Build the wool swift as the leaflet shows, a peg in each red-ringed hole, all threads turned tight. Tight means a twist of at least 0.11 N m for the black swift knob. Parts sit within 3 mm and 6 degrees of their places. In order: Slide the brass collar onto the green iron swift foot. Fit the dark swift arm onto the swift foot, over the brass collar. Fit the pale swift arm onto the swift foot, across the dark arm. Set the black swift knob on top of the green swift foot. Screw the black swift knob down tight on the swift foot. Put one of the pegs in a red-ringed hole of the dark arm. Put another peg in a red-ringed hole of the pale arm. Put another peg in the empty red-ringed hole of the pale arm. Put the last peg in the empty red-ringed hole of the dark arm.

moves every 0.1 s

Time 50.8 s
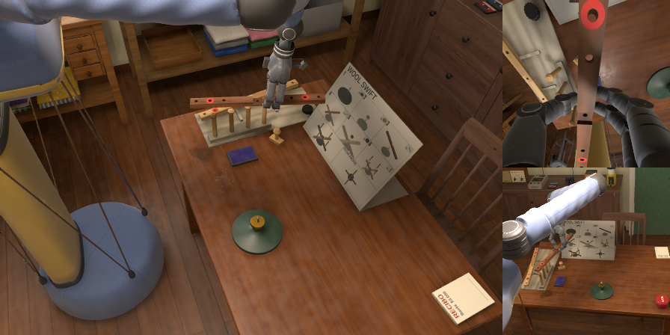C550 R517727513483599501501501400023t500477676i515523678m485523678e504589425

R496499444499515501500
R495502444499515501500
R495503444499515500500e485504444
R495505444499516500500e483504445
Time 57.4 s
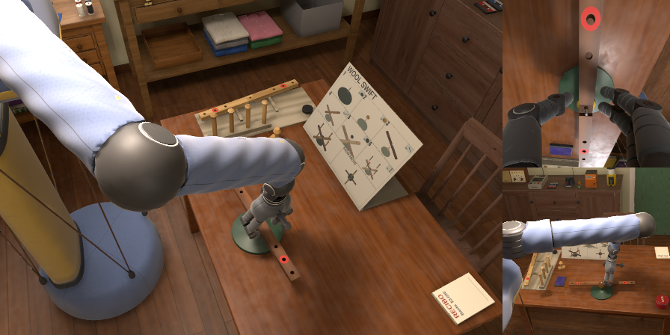C550 R512759419492598516410500457045t500465677i515534678m485533678e462606343

R497462532500508490500
R497468542502511487500
R497474547504512486500
R497478549505513486500e499502499
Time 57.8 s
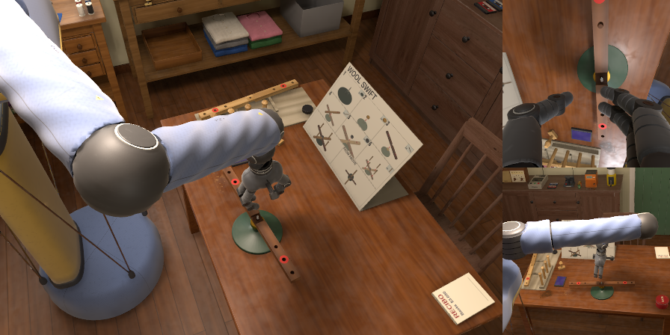C550 R512746435512598518406517470045t500465677i515534678m485533678e458603339

R497481552507513487500e504504504
R497484554510513489500e506507507
R497486555511513491500e509510509
R497487556512512493500e512511512
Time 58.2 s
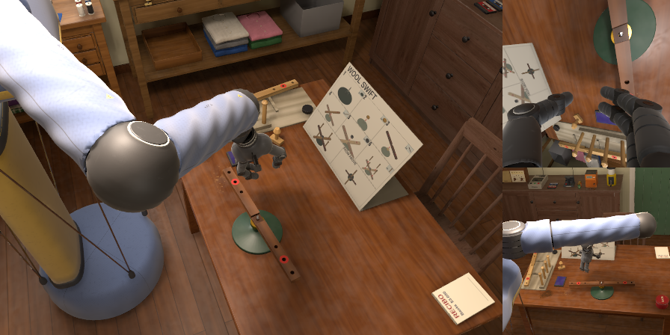C550 R512739457531592525406534492045t500465677i515534678m485533678e462605343

R497489556512512496500e516512517
R498491556513513499500e518513521
R499492558512513501500e522514526
R498493557511512503500e524512531
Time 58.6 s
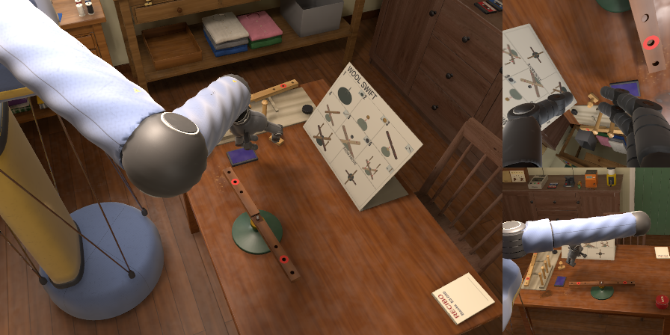C550 R512735481539586534408536516046t500465677i515534678m485533678e471611353

R498494558510512506500
R498495558509513507500
R498497558507514508500e529512545
R499498557506514509500e529509551
